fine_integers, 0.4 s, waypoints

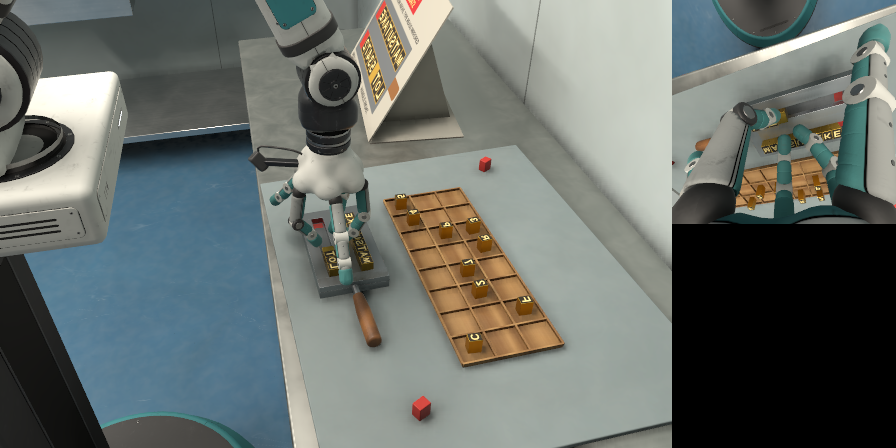R 441 11 68, -4 -2 -100, 94 34 -5, 24, tips 0 -20 147, 107 -35 135, 12 15 147, -12 17 147, -110 -36 132. Base. Camera 345 -717 656, 11 78 -61, 98 -17 -4
44073,1120,6838,-17840,-25533,593,2433,0,-2037,14680,10686,-3516,13451,1222,1532,14693,-1162,1692,14703,-10983,-3586,13174,0,0,0

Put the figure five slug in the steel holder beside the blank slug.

55722,10212,7363,-19638,-24208,506,2463,0,-2090,14673,11303,-3659,12973,1198,1521,14708,-1221,1633,14697,-11283,-3686,12974,-11,10,3
